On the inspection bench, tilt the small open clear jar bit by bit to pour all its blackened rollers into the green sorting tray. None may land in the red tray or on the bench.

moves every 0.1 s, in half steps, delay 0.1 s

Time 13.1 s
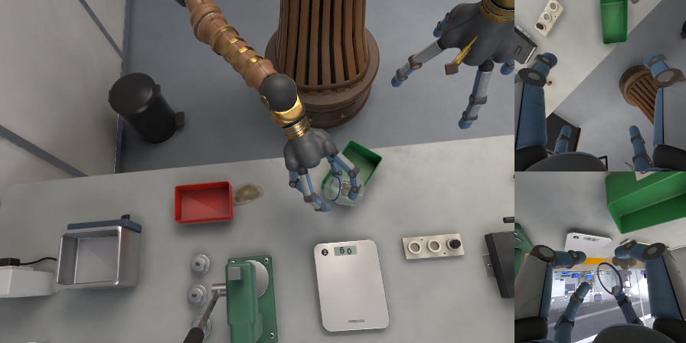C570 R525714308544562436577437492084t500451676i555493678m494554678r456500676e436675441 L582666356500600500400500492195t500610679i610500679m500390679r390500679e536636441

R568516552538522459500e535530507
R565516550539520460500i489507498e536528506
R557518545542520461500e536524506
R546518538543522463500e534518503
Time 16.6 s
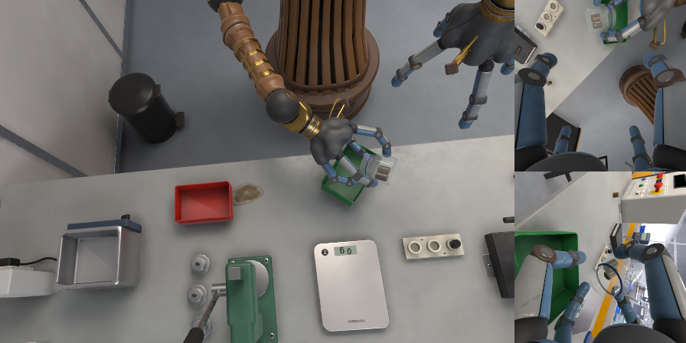C570 R550722326580543458494436424083t500451676i553493677m493554678r456500676e455696453 L582666356500600500400500492195t500610679i610500679m500390679r390500679e536636441

R504496502495500487500
R504496502495500487500
R504496502493500488500
R502496503494500490500
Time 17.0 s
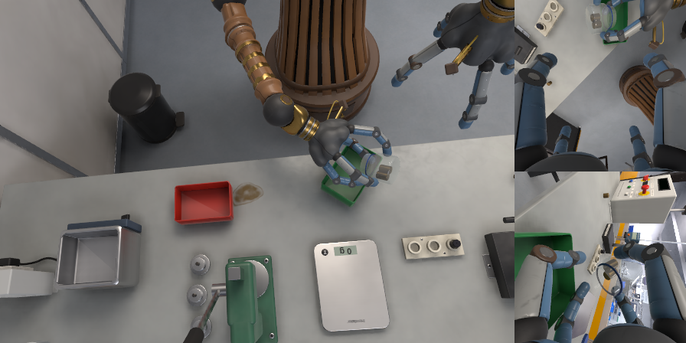C570 R550722325584533456488433427083t500451676i553493677m493554678r456500676e457699456 L582666356500600500400500492195t500610679i610500679m500390679r390500679e536636441

R502494503494500490500
R500492504494500490500
R499492503494500490500
R500494504494500490500
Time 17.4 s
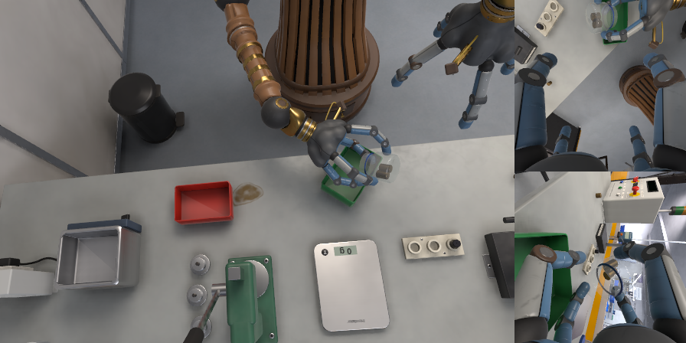C570 R550721325586525455483431429083t500451676i553493677m493554678r456500676e459700458 L582666356500600500400500492195t500610679i610500679m500390679r390500679e536636441

R500494504495500491500
R499492503495502491500
R500492504494500490500
R500494504494500490500
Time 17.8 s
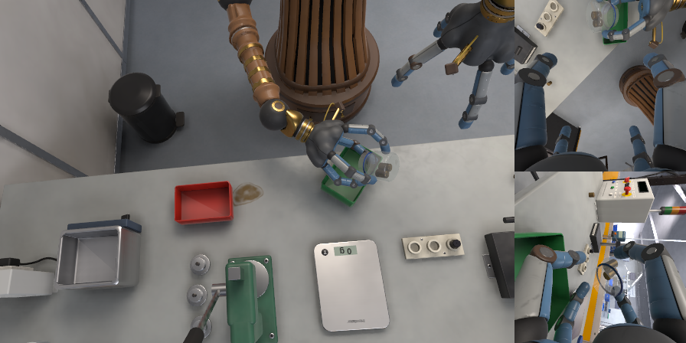C570 R550720326587518454479430432083t500451676i553493677m493554678r456500676e460702459 L582666356500600500400500492195t500610679i610500679m500390679r390500679e536636441

R500494504494500490500
R500494504494500490500
R500492504494500490500
R499492503495500491500
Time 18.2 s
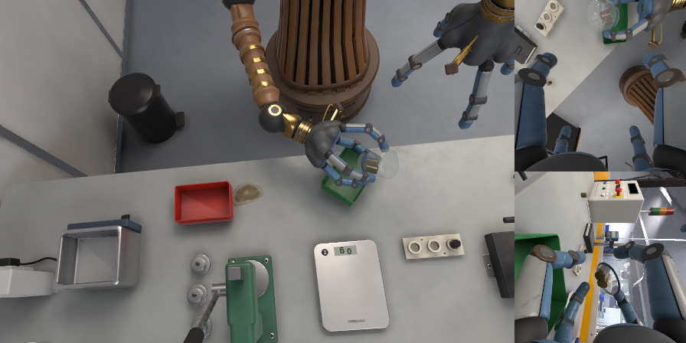C570 R550718326588508454473429435083t500451676i553493677m493554678r456500676e463703461 L582666356500600500400500492195t500610679i610500679m500390679r390500679e536636441

R500496504495500491500
R500496504496500493500
hold
R502496503499500498500
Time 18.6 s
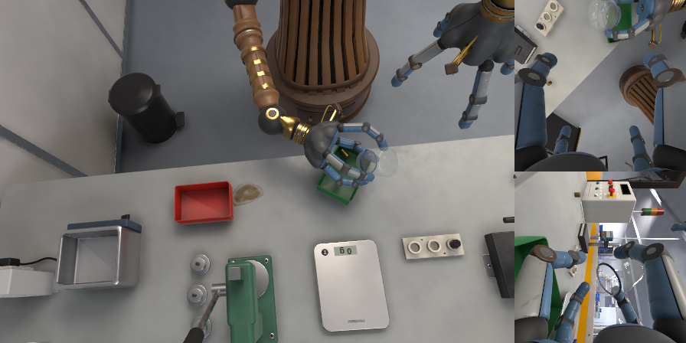C570 R549717326589503454469429437083t500451676i553493677m493554678r456500676e464704461 L582666356500600500400500492195t500610679i610500679m500390679r390500679e536636441

hold
hold
hold
hold
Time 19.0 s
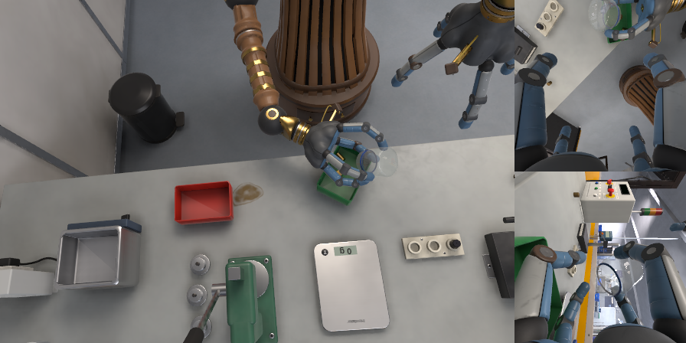C570 R549717326589503454469429437083t500451676i553493677m493554678r456500676e465704461 L582666356500600500400500492195t500610679i610500679m500390679r390500679e536636441

hold
R505496504
hold
R503496505
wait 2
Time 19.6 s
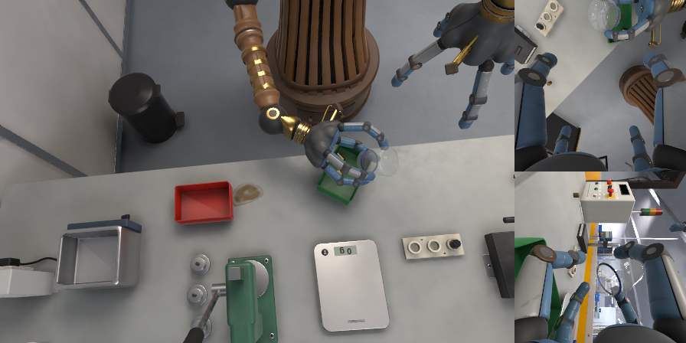C570 R550717326589503454469429437083t500451676i553493677m493554678r456500676e465704461 L582666356500600500400500492195t500610679i610500679m500390679r390500679e536636441

hold
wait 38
R500494500492504507500
R496492498483508515500e492498502
R490488494473510525500
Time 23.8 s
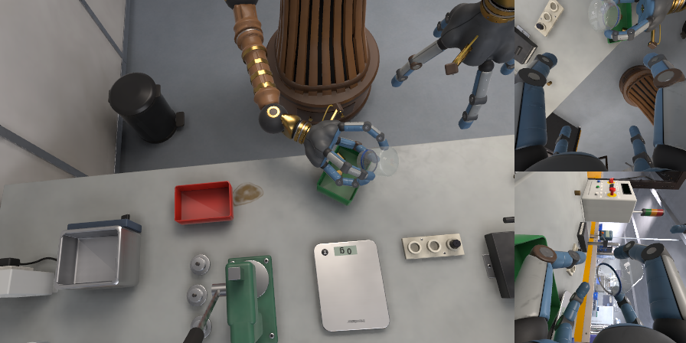C570 R549717326587504451471424442083t500451676i553493677m493554678r456500676e464704462 L582666356500600500400500492195t500610679i610500679m500390679r390500679e536636441

R479484489465514535500
R468482482458514543500
R456480473455514550500
R445478465455514554500
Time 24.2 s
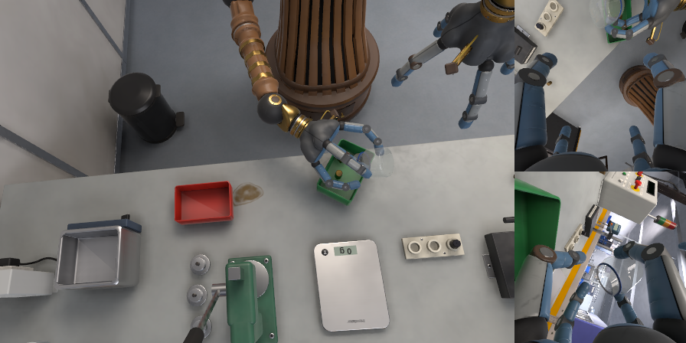C570 R543714322580512441490406467083t500451676i553493677m493554678r456500676e462705465 L582666356500600500400500492195t500610679i610500679m500390679r390500679e536636441

R439478464458512558500
R432476459461510560500e462478479
R430478456465508563500
R426482453466506564500
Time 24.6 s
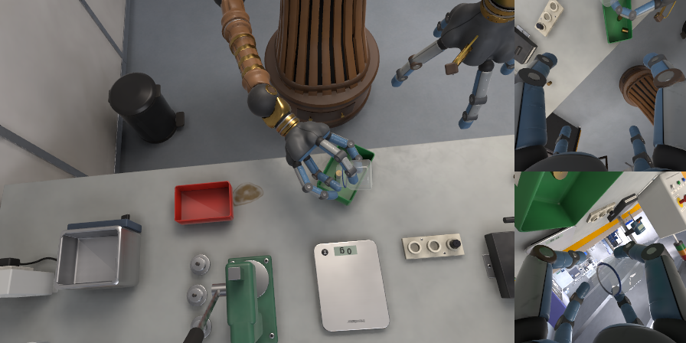C570 R526710311565526428538407500083t500451676i553493677m493554678r456500676e453702462 L582666356500600500400500492195t500610679i610500679m500390679r390500679e536636441

R427486455469502565500
R426488453473500567500
R429490451476500570500
R435494453479496571500
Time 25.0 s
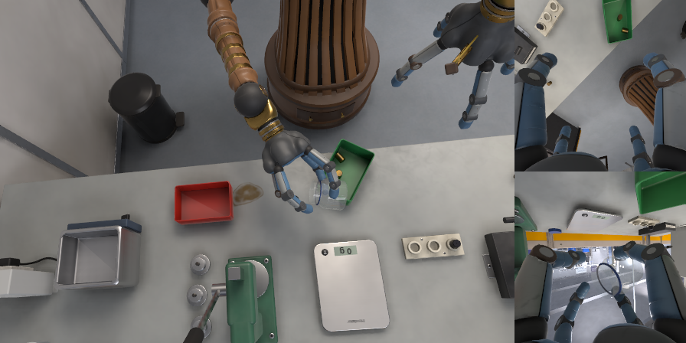C570 R509709299548538421578440518083t500451676i553493677m493554678r456500676e446694455 L582666356500600500400500492195t500610679i610500679m500390679r390500679e536636441

R438500455484494570500
R445504458486492571500e474442448
R453508460489490572500
R461512465493488571500
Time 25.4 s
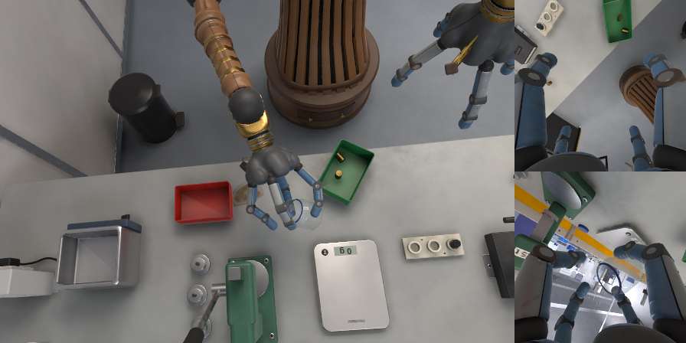C570 R497710290532548419595485528083t500451676i553493677m493554678r456500676e441686448 L582666356500600500400500492195t500610679i610500679m500390679r390500679e536636441

R471520471498486571500
R486534476501482569500
R494548482505482567500
R503560489505484555500
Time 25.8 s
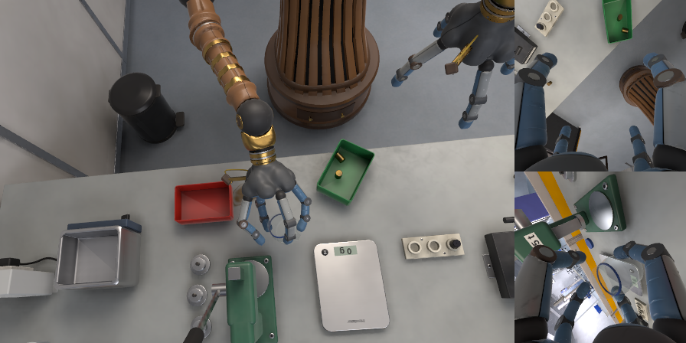C570 R490719283511560421582539542083t500451676i553493677m493554678r456500676e441672435 L582666356500600500400500492195t500610679i610500679m500390679r390500679e536636441

R507568496505488544500
R507564503503494524500
R506552506502498508500
R503540505
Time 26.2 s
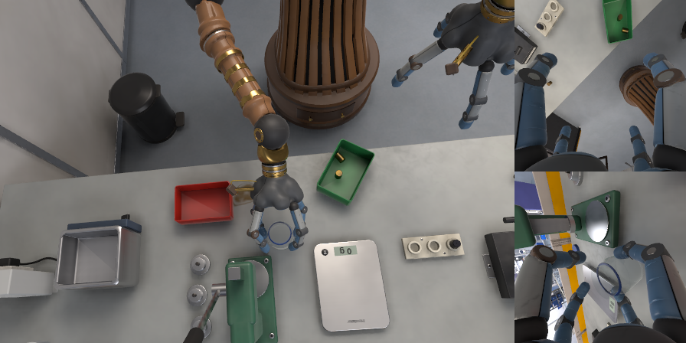C570 R490731282503563423569554547083t500451676i553493677m493554678r456500676e446670432 L582666356500600500400500492195t500610679i610500679m500390679r390500679e536636441

R503524505t500499500i491504498m504490498
Rt500492502i499504500m504498500r491500502
R502500503t500479502i515504501m504514501r476500503
Rt500472502i526505502m508525501r467500503
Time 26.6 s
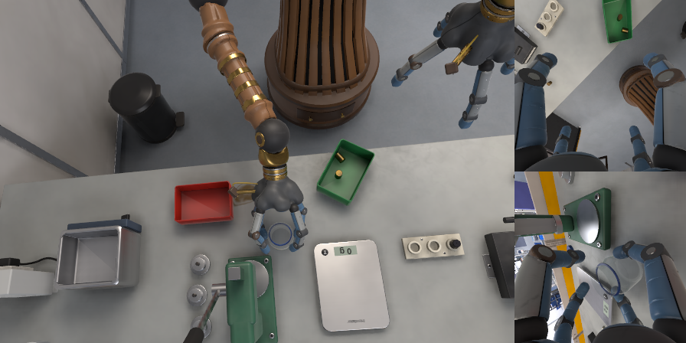C570 R490736282503564423569554548089t500446678i553492677m492554678r452500677e448672432 L582666356500600500400500492195t500610679i610500679m500390679r390500679e536636441

Rt500478501i526504501m504526501r473500501
Ri515504500m503515500
hold
hold
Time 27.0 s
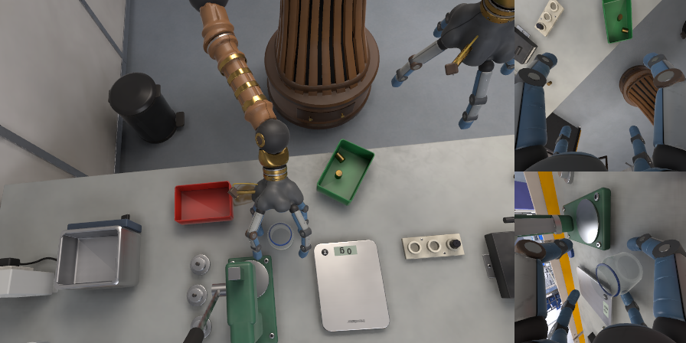C570 R490736282503564423569554548141t500420679i580500679m500580679r421500679e449672432 L582666356500600500400500492195t500610679i610500679m500390679r390500679e536636441

hold
Rr499500500
R502498503
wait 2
R502486515
R501474530
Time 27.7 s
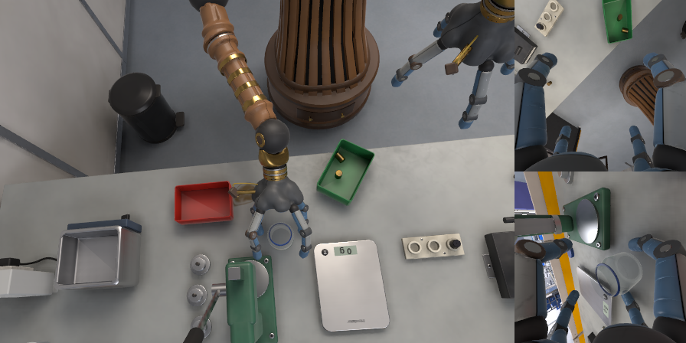C570 R490735283503564423569554548141t500420679i580500679m500580679r420500679e447672433 L582666356500600500400500492195t500610679i610500679m500390679r390500679e536636441

R499458545
R500446556
R499434561e452506529
R500428563
